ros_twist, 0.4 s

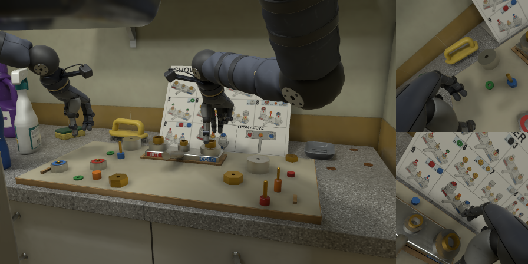R 600 -84 94, 0 0 -100, 100 -6 0, 96, tips 15 -12 123, 24 105 124, 6 106 126, -10 40 66, -22 39 60. L 531 283 110, 0 0 -100, -100 -2 0, 43, tips 15 -18 125, 23 -76 126, 6 -76 125, -10 -40 66, -21 -39 59. Camera -262 -254 335, 94 23 -26, 23 -97 -1

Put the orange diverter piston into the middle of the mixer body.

right_twist: {linear: {x: -0.019, y: -0.021, z: 0.002}, angular: {x: 0.00, y: 0.00, z: -0.07}}
right_gripper: {position: 0.080}
right_thumb: {thumb_x: -0.001, thumb_y: 0.033, thumb_z: 0.002}
right_index: {index_x: 0.000, index_y: -0.041, index_z: 0.001}
right_middle: {middle_x: 0.000, middle_y: -0.031, middle_z: -0.002}
right_ring: {ring_x: 0.000, ring_y: 0.000, ring_z: 0.000}
right_little: {little_x: 0.000, little_y: 0.000, little_z: 0.000}
left_twist: {linear: {x: 0.000, y: 0.000, z: 0.000}, angular: {x: 0.00, y: 0.00, z: 0.00}}
left_gripper: {position: 0.043}
left_thumb: {thumb_x: 0.000, thumb_y: 0.000, thumb_z: 0.000}
left_index: {index_x: 0.000, index_y: 0.000, index_z: 0.000}
left_middle: {middle_x: 0.000, middle_y: 0.000, middle_z: 0.000}
left_ring: {ring_x: 0.000, ring_y: 0.000, ring_z: 0.000}
left_little: {little_x: 0.000, little_y: 0.000, little_z: 0.000}
